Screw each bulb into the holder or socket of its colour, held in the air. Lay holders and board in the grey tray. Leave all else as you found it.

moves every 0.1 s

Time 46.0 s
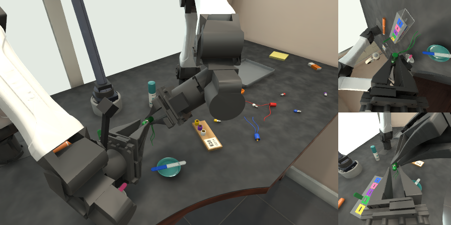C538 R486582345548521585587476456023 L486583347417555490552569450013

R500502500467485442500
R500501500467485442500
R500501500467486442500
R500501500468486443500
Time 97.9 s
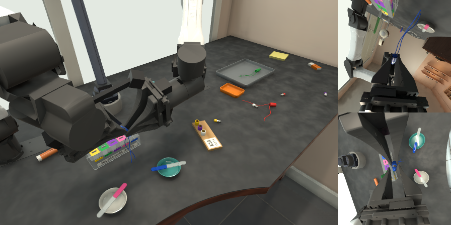C538 R475580337526585545559523423023 L473582338417515446556523420013

hold
R500500500497490494500
R500500500491471484500
R500500500486454476500
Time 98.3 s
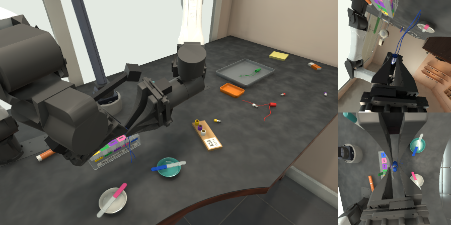C538 R475580337526585545577509437023 L473582338417515446556523420013

R499500500484446472500
R499500500483445471500
R499501500483446471500
R500501500483445471500
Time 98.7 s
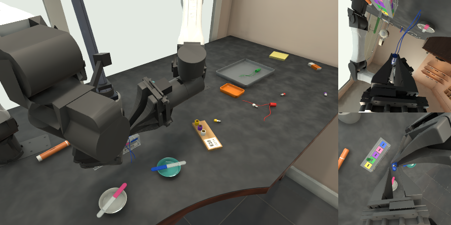C538 R475580337526585545595468505023 L473582338417515446556523420013

R500501500483445471500
R500501499483445470500
R499501499483445470500
R500501500483445470500
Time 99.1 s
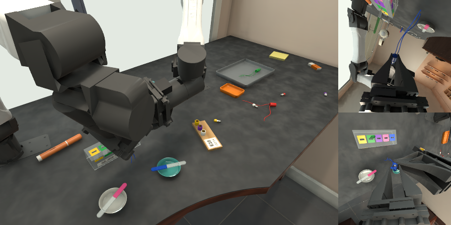C538 R475580337527585545548447570023 L473582338417515446556523420013

R500500500483445471500
R500500500483445471500
R500499499483444470500
R501499499483444470500
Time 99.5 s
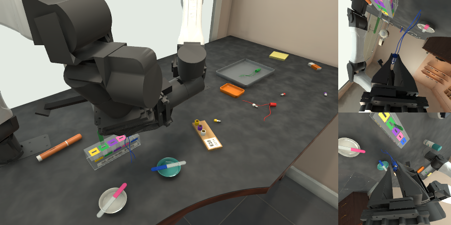C538 R475580337527585546469463588023 L473582338417515446556523420013

R501500500483445470500
R501500500483445470500
R500499500483445470500
R501499500483445470500
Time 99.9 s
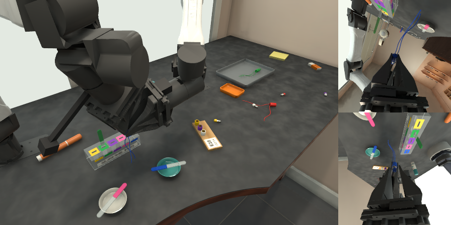C538 R475580337527584546411503546023 L473582338417515446556523420013

R501499500482445470500
R501499500485454474500
R500499501490469483500
R500500501495483491485
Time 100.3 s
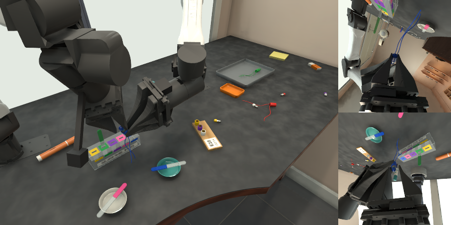C538 R476580337527585546406534492019 L474582338417515446556523420013

hold
hold
hold
R499500499503511506497
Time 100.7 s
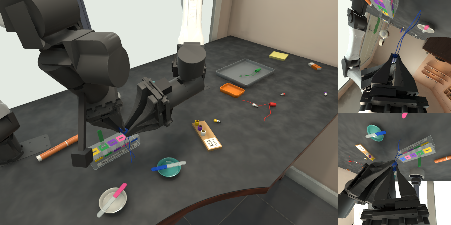C538 R476580337527584547407535490009 L473582339417515447556523420013

R499500499509530517500
R499501499514547526500
R499501500517555530500
R498501500517557531500
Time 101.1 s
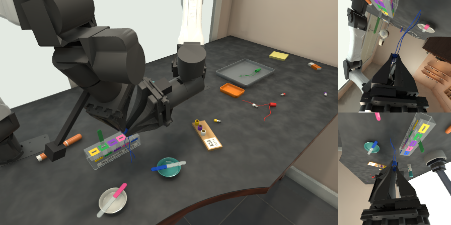C538 R476580337528584547413502549009 L473582338417515447556523420013

R498501500517556531500
R498501500517556531500
R498501500517556531500
R498500500518556532500
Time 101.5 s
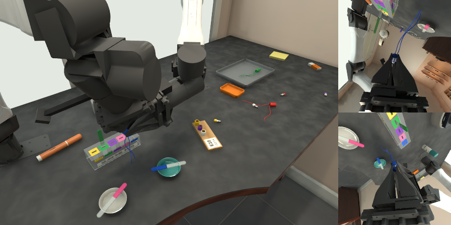C538 R476581337528585545474461588009 L473582338417515447556523420013

R498500500518556531500
R498500500518556531500
R499500501517556531500
R499500501518557532500
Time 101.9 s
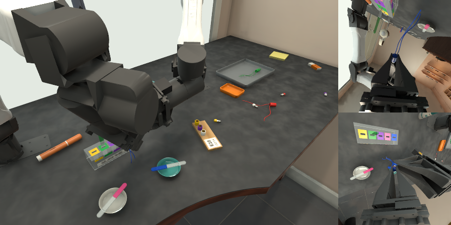C538 R475581337527585545554448566009 L473582338417515446556523420013

R499499501518556531500
R499499500518557531500
R499499500518557531500
R500499500518556530500
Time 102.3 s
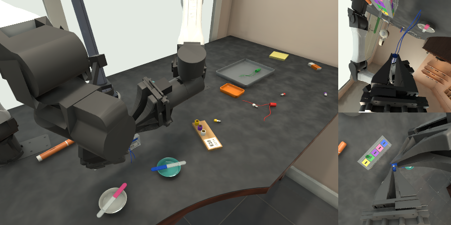C538 R475581337526585545596472497009 L473582338417515447556523420013

R500499501518556530500
R500499500518556530500
R500499500518556530500
R500499500514546524500
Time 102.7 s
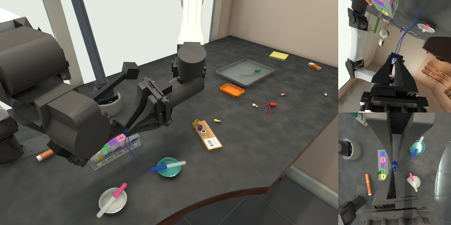C538 R475580337526585545571515431009 L473582338417515446556523420013

R500500500508526514500
hold
hold
R499500500500501500514
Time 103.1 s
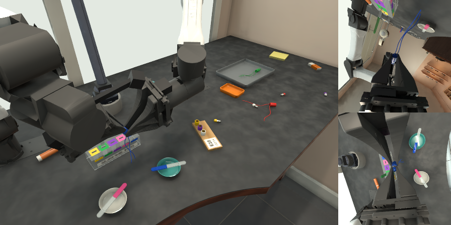C538 R475580337526585546559523423009 L473582338417515446556523420013

hold
R500500500
hold
R500500499499497499500
R500500500494480490500
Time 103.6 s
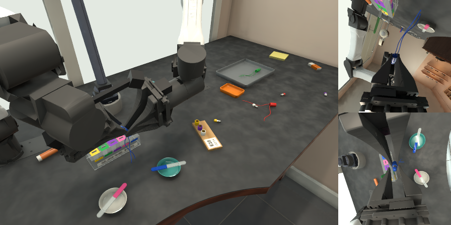C538 R475580337526585545560523423023 L473582338417515446556523420013

R500500501488461480500
R500500500484449473500
R499501500483446471500
R499501500484446471500
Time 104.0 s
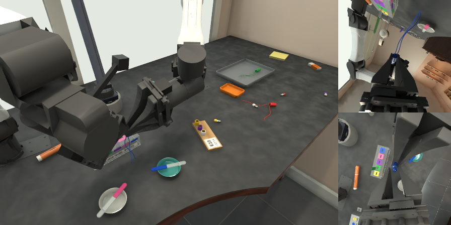C538 R475580337526585545594488468023 L473582338417515446556523420013

R499501499483445471500
R499501500483445471500
R500501500483445471500
R500501500483445470500
